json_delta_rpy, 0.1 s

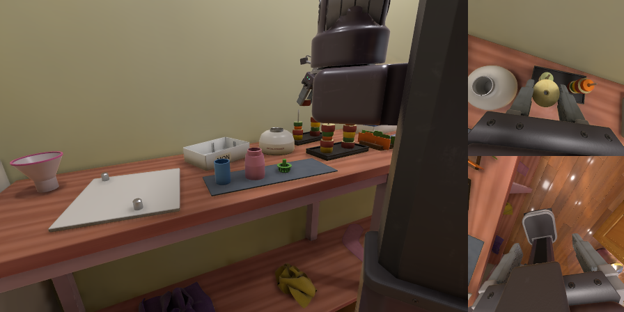R 328 -124 1107, 0 0 -100, 0 -100 0, 94. L 537 371 1048, 28 47 -83, 86 -51 0, 44. Base. Camera -460 147 1141, 82 48 -31, 49 -87 -5

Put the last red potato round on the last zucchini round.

{"right": {"position": {"x": 0.0, "y": -0.3, "z": 0.0}}, "left": {"grip": 0.36}}
